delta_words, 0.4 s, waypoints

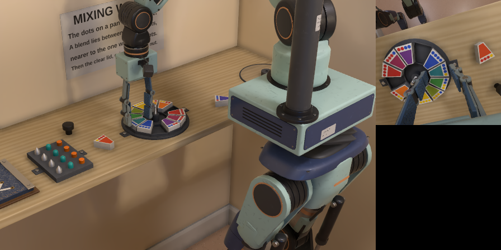R -132 814 1444, -2 100 0, -76 -1 -65, 56. Base. Camera 861, 0 51 86, 100 -1 0

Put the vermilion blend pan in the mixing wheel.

R left 10 up 40 near 10 cw 8 B500500500
